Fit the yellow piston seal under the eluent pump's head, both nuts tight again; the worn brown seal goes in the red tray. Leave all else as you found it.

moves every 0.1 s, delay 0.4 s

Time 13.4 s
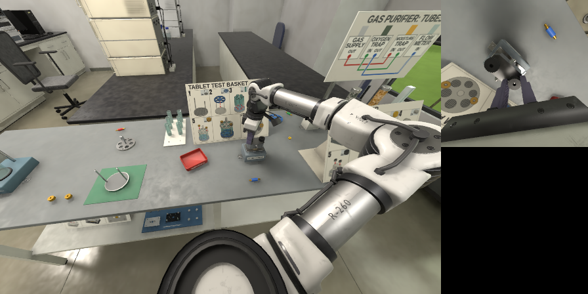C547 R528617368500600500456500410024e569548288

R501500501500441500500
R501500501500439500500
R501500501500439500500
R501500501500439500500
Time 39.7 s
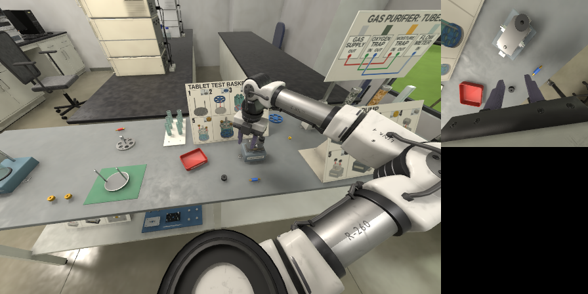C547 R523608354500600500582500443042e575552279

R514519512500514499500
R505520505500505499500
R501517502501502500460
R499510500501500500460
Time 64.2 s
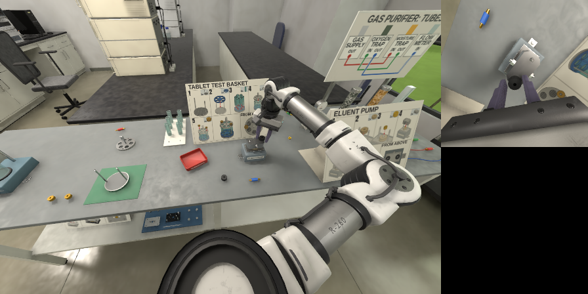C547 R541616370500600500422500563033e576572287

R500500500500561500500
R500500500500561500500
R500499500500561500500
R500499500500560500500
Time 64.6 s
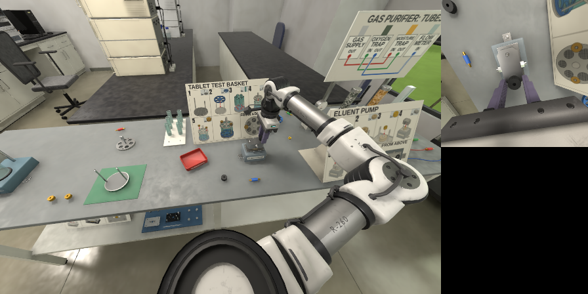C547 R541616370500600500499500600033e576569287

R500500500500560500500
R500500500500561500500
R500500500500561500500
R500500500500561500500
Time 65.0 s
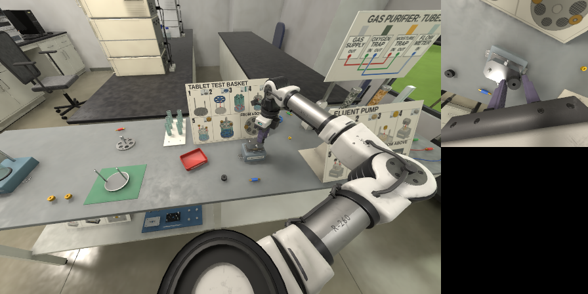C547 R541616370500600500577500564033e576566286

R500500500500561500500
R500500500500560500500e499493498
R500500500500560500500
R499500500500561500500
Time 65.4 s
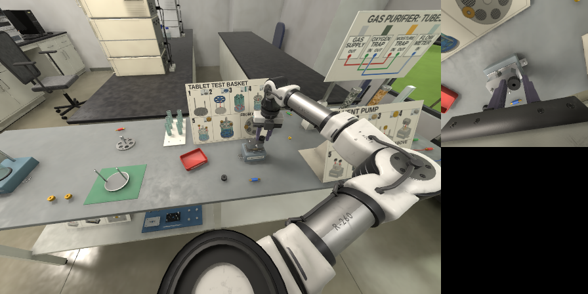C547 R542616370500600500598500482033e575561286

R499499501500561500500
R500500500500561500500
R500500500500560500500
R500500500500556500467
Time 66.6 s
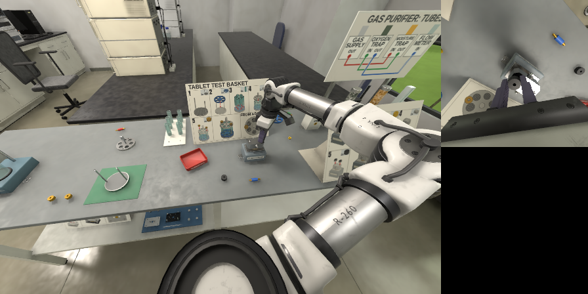C547 R541616370499600500445500417025e572550284

R501500500500441500500
R501499500501439500500
R501499500501439500500
R500499501501440500500e504515502
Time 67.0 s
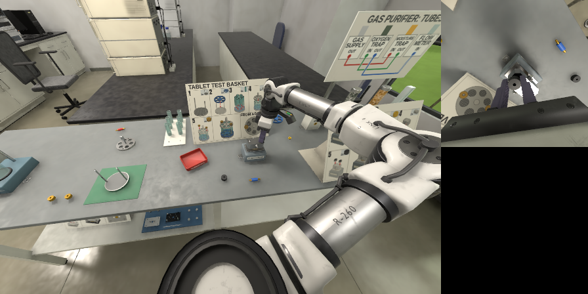C547 R541616370500600500465499406025e572551285

R500499501501440500500
R501499501501439500500
R501499500501439500500
R501499500501439500500
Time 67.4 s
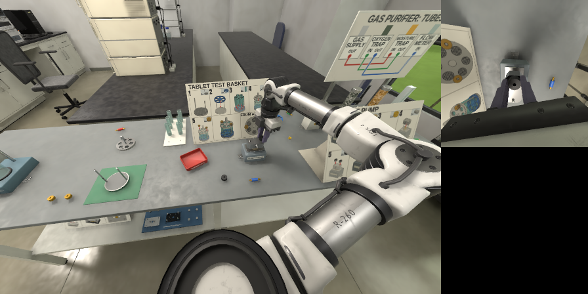C547 R541616369500600499550500413025e574556285

R501499500501439500500
R501499500501439501500
R501499500500439501500
R501499500500440500500
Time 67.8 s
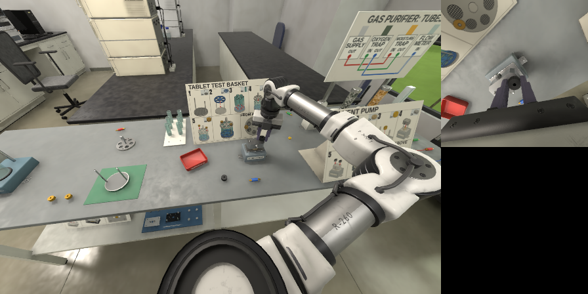C547 R541616369500600500599499483025e575561286

R501499500500440500500
R501498500500439500500
R501498500500439500500
R501498500500439500500e501510501
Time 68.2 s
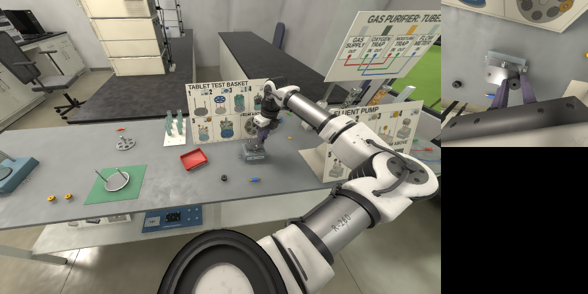C547 R541616370500600500575500566025e575565286

R501498500500439501500
R501498500500439500500
R501498500500440500500
R501498500500440500500
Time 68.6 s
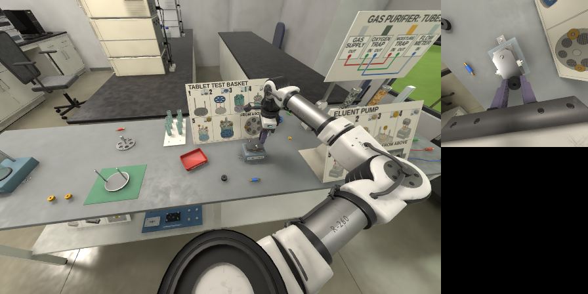C547 R541616370500600500498500600025e576568286

R501498500501439500500
R501498500500443500500
R501498500500464500500
R501500500500486500500
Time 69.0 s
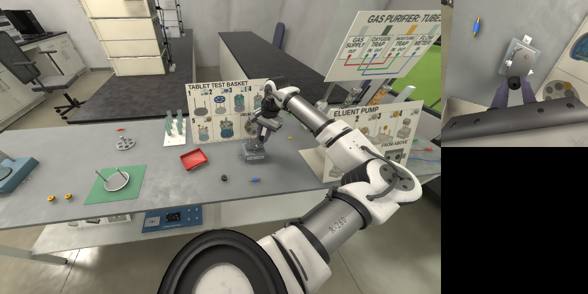C547 R541616370500600500422500562025e576571287

hold
hold
R500492499
R497484497500503500500
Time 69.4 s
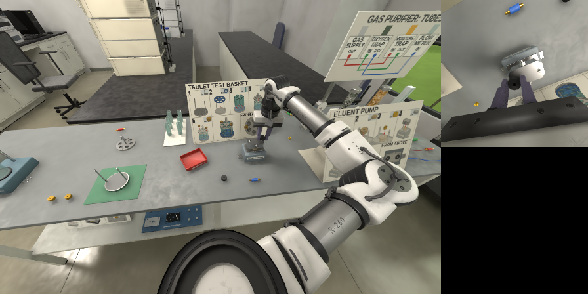C547 R541615370500600500400500502025e576572287

R487483486500512500500e501478491
R475489474500521500500e504477484
R468495465500528500500e505482482
R464500461500532501500
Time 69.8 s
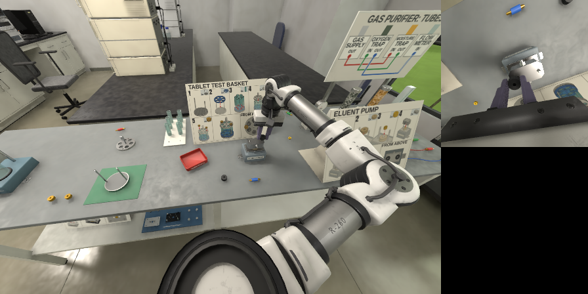C547 R541613369500600500400500501025e576572287

R463503459499534501500
R463506460499534501500
R466514463499536501500
R471523469500538501500
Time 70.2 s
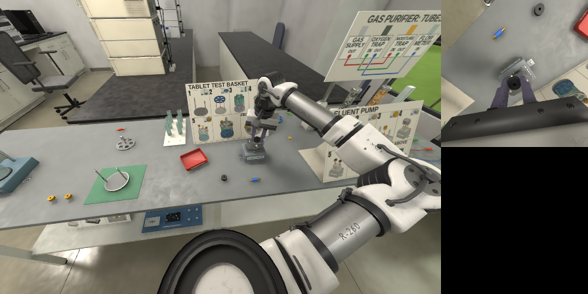C547 R531609358500600501406500533025e577564282

R480534479500537501500
R488541489500534500500
R495543496500530500500
R498542499500526501500
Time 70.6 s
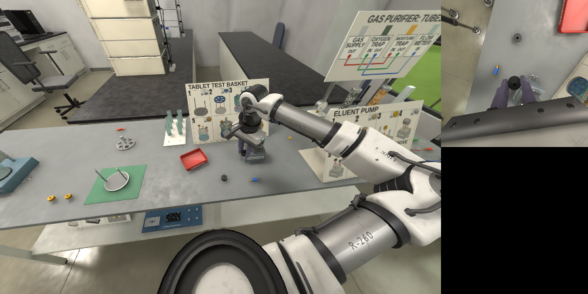C547 R517614342500600500434500575025e579560276

R500535499500520501500
R500526500500514500500
R500518500500508500500
R500513500
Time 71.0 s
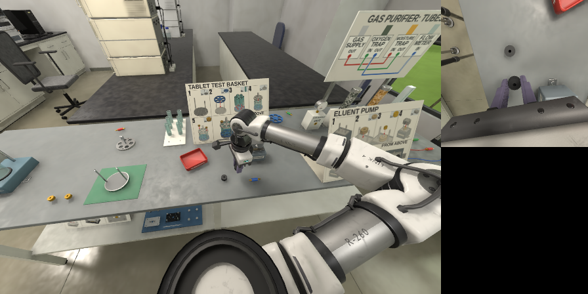C547 R513630338500600500476500597025e579562276

hold
R500502500
hold
hold
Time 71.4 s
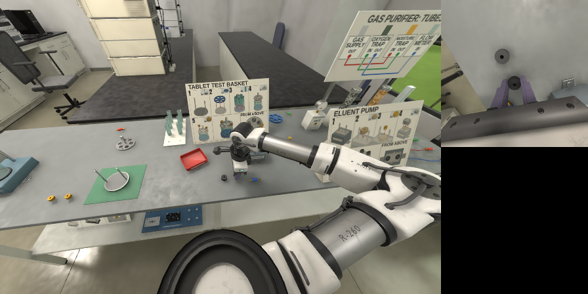C547 R513641337500600500494500600025e579566278

R500500500500500500517
hold
hold
hold
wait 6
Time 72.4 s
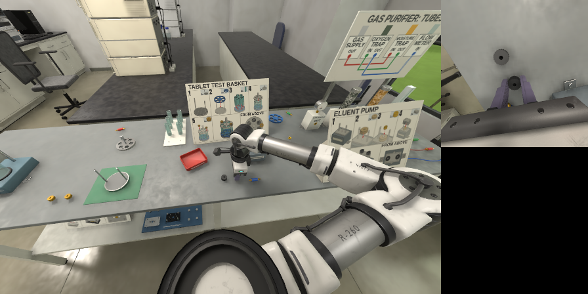C547 R512642337500600500494500600025e579567278

R500490500500501500500
R500478500500504501510
R500463500501516505500
R501451501501529510521
R505445505503539514500
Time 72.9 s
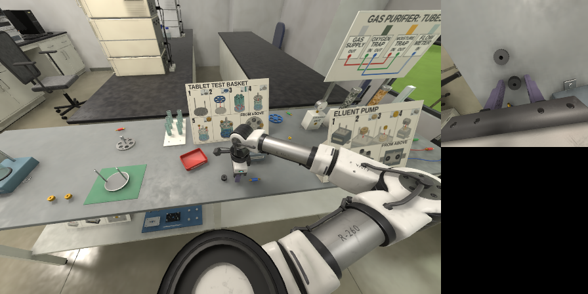C547 R512642337500600500494500600042e579567278

R510447513505545515512
R519460527508547514500
R528475539510547513509
R534488547511544511500
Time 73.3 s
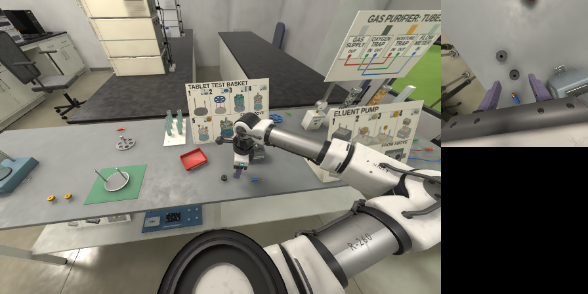C547 R512628338493600502516499599063e580562272

R535496548512541508508
R532504545512536505500
R527511539510531503500
R517519525507520502500
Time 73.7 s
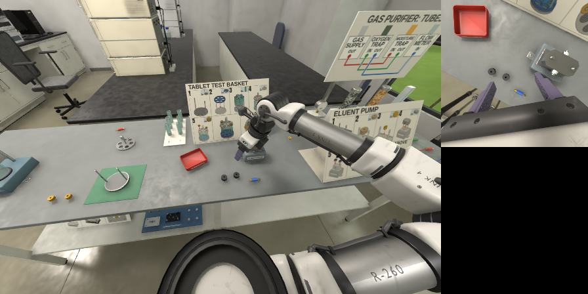C547 R520611348481596522573499568084e582558260

R508525511504509500500
R502526503
R500521501501500500460
R499512500500500500460
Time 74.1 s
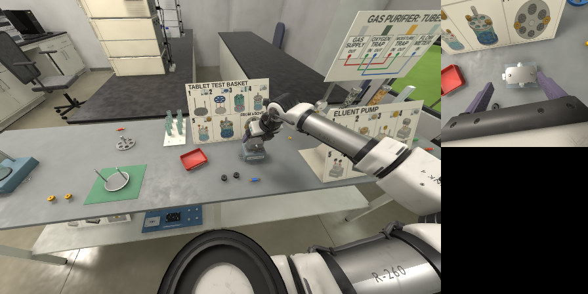C547 R533611366490589545598500521092e582557261

R500504499500500500460
R500501500500500500460
R500500500500500500460
R501500500500500500490
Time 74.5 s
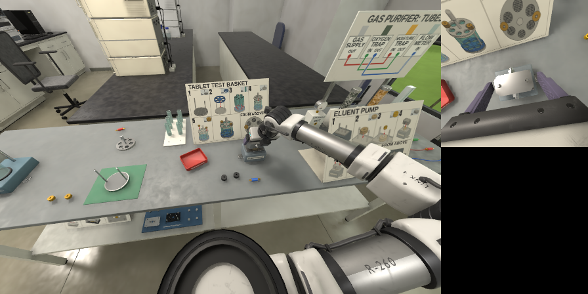C547 R535621369493587548599500513092e583561262

R501500500500500500490
R501500500500500500490
hold
hold
hold
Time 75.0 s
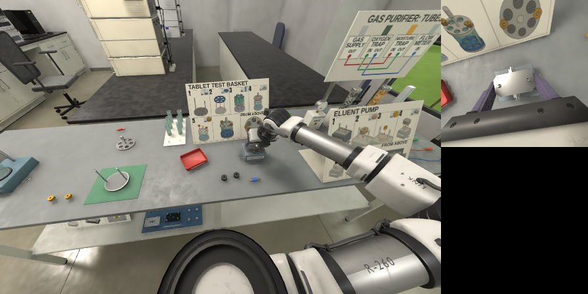C547 R534622369493587548599500513074e583561262

hold
R501492500
R501483500
R501473500
R502469499
R506467494
R512470486500502499500
R520480473501504500500
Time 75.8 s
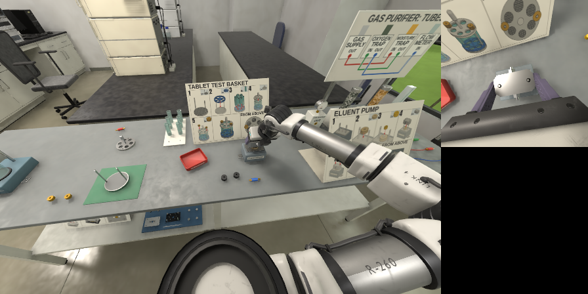C547 R534619369493588548599501514074e583560262

R527494463501505500500
R533501459500506500500
R533504459500506500500
R529513463500506500500
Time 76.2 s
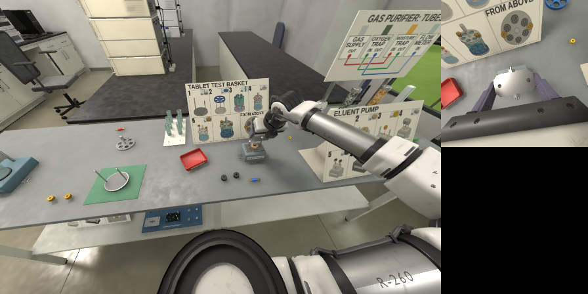C547 R538607365495588548599500512074e582555258

R524524469500507500500
R515534480500507500500
R507540490500506500500
R502543497500505500500
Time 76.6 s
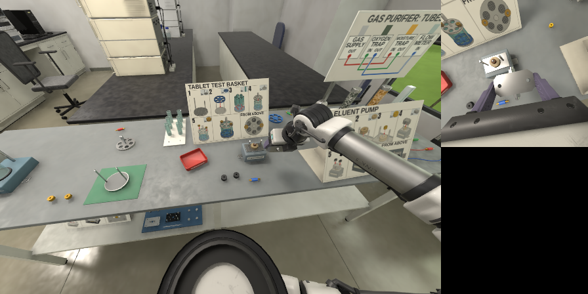C547 R551608348499587549600500503074e583556237

R500542499500505500500
R500534499500504500500
R499525499500503500500
R499517500
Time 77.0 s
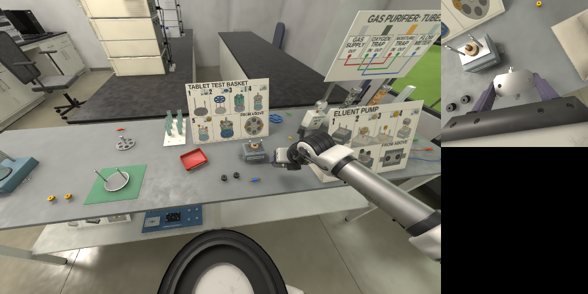C547 R557624341503588548600500494074e583562227

R499512500
R500505499
hold
hold
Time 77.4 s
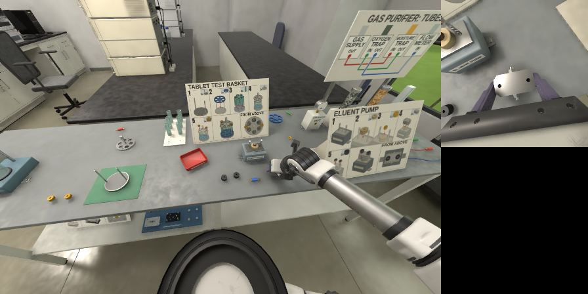C547 R557638341506588548599500488074e584569229

hold
R500501500500500500518
hold
hold
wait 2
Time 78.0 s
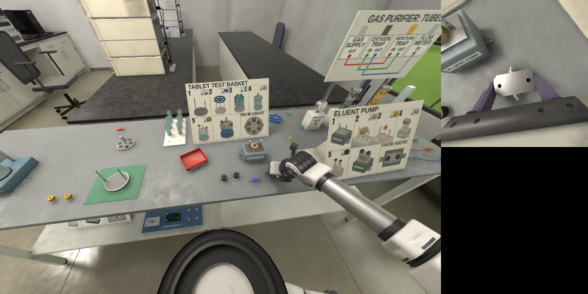C547 R556640341505587548599500489074e585571230

hold
hold
hold
R500490500
R500479500500502500491
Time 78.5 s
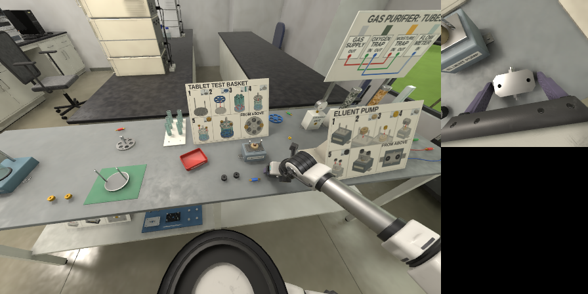C547 R557640341505587548599500488092e585572230

R501464500500511500500
R500453501500523500476
R496447505500534500500
R491448512500541500474
R482460525500544500500e493471574
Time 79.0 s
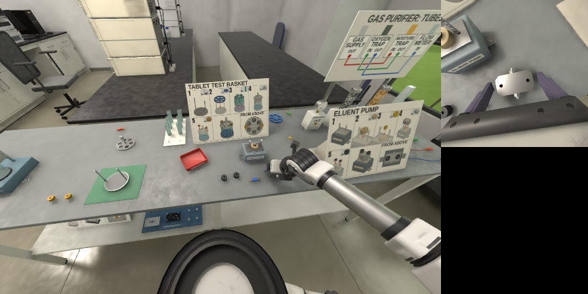C547 R556636341506588548599500487092e584569230

R473473536500545500486e488486595
R466487544500543500500e478493602
R465495545500539500492
R469505540500533500500
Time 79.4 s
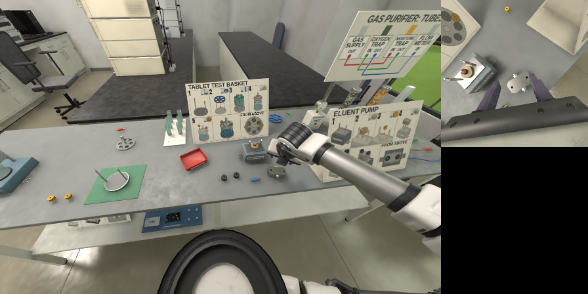C547 R555616344526588541584500446054e582554240

R476514532500526500500
R486520518500515500500
R495520506
R500512500
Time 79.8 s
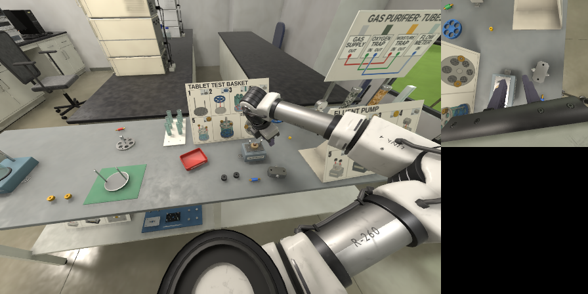C547 R543608360545587518538500407032e574550279

R500504500
hold
R500500500500500500500
R500500500
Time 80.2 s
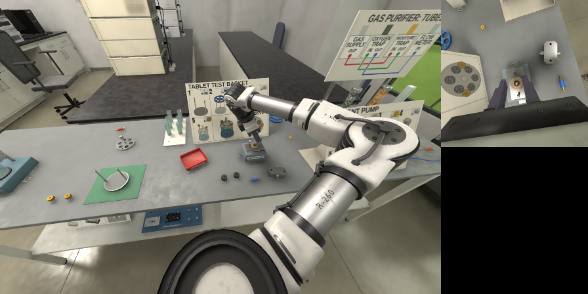C547 R536615369548587506513500401032e566553296

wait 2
R501508500500500500496
R501515500
R501518500
R500515500
R500508500
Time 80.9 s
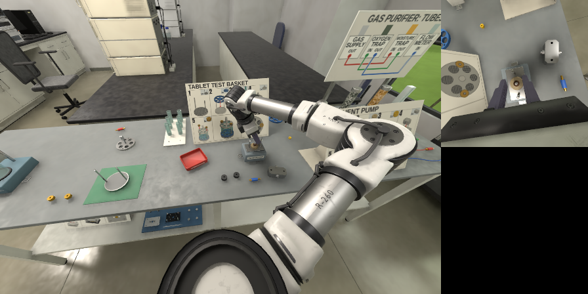C547 R536616369548587507514500401032e566553296

hold
R500500500
R500500500500500500472
hold
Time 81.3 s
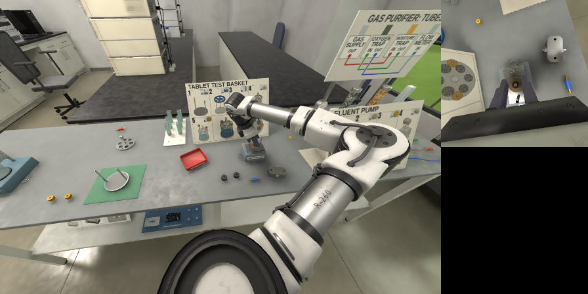C547 R537622369548587506513500401028e566556297

hold
hold
hold
hold
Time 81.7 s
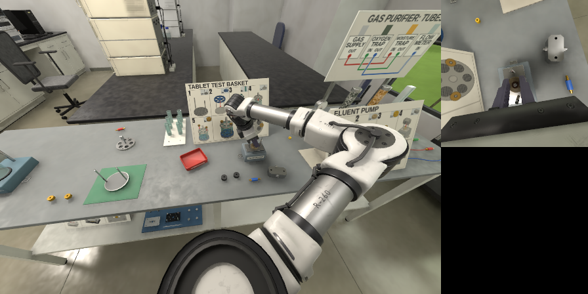C547 R537623369548587507514500401014e566557297

R500492500
R500483500
R500474500
R498470499500499500500
R488470498500494500500
R475475498500487500500
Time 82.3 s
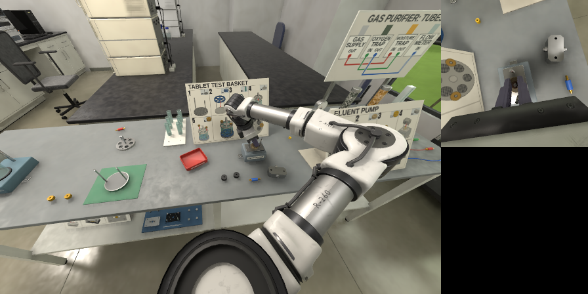C547 R537622369548587507514500401014e566556297

R461486497500480500500
R451496495500475500500
R445501495500472500500
R445501495500472500500
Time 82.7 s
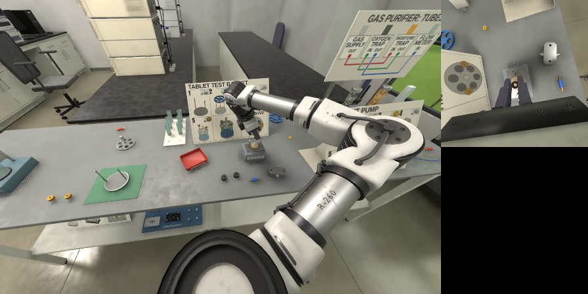C547 R535610369548587508517500401014e565550295

R445501495500472500500e490504515
R445501494500472500500
R445501495500472501500
R446502495500472501500
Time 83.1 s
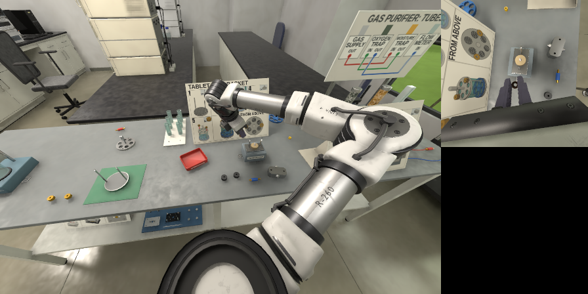C547 R516607367543587524549500413014e562548298

R446505495500471500500
R447509495500469500500
R452520495500466500500
R460530497500464501500
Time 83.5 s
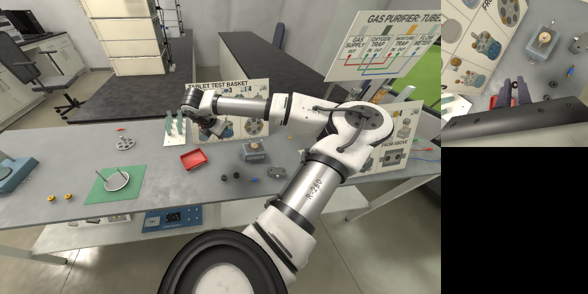C547 R492607364530587539580500440014e557549304

R472540498500466501500
R484542499500470501500
R493535499500478500500
R498524500500487500500
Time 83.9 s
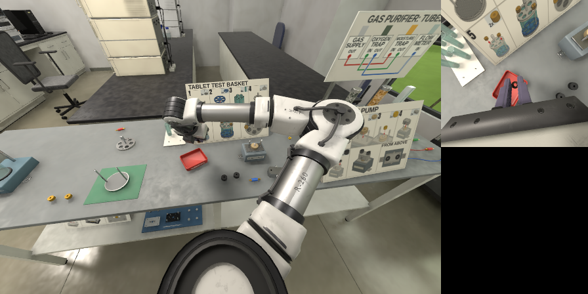C547 R471612362510587548598499480014e552552311

R500512500500494500500
hold
R501500500
hold
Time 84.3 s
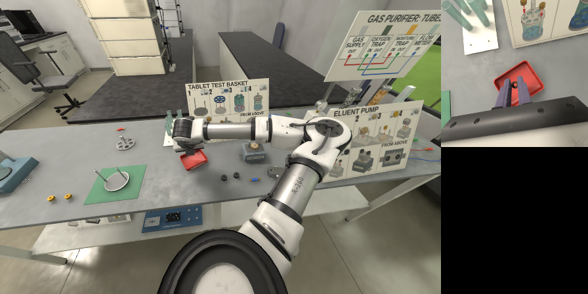C547 R462628361489588547597500523014e556564311

hold
R500507500
R500514500
R500518500
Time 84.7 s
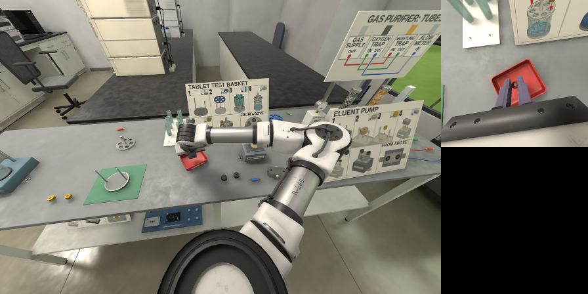C547 R462631361486588546596500528014e557566311

R500518500
R500515500
R500511500
R500506500
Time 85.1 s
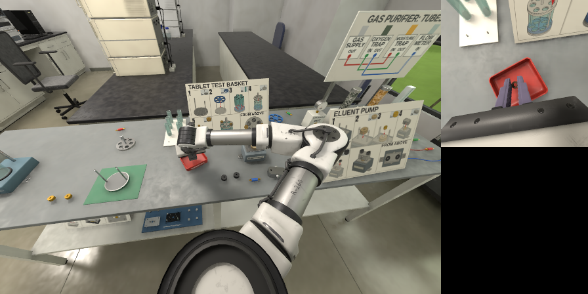C547 R462634361487588546596500528014e557567311

R500502500
hold
hold
R500500500500500500514
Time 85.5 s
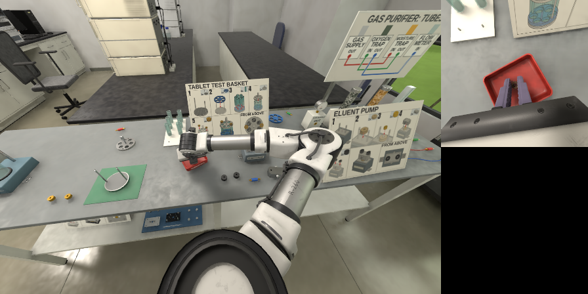C547 R462640361487588546596500528014e556571312

hold
hold
hold
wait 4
R500491500
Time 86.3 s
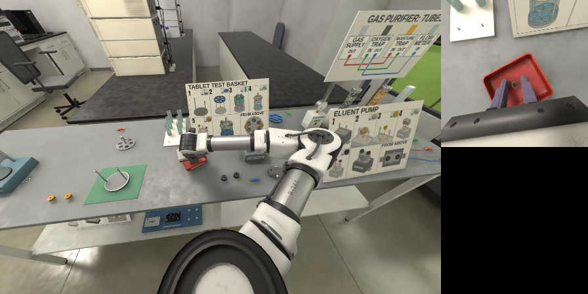C547 R462640361486588546596500528028e556571312

R501480500
R502465500500504500500
R505454501500508500500
R512448504500512500500
R522449507500513500500
R533457510500514500500
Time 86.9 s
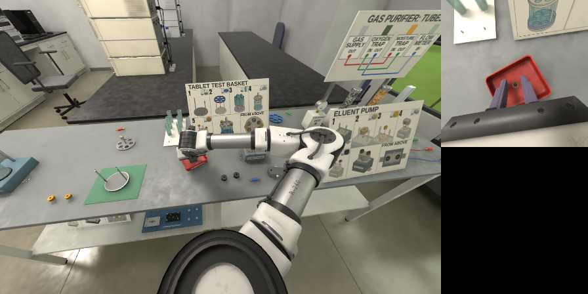C547 R462636361486588546596500528028e557569312

R543467512500514500500
R550479515500514500500
R553488516500513500500
R555495516500512500500
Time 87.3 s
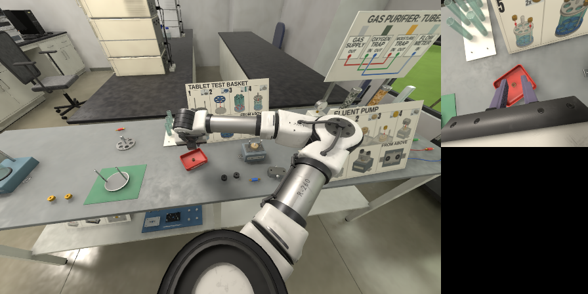C547 R467616363494587548599500514028e558559308

R556499516500511500503
R556501517500510500500
R555501517500510499500
R555500516500511499500
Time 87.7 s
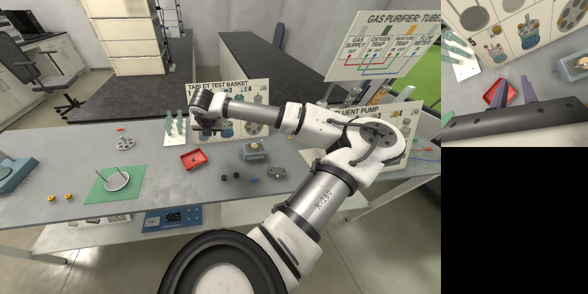C547 R487606369503587549600500494028e565555298

R556500516500511500500
R556500516500511500500
R555500516500511500500
R555500516500511499500
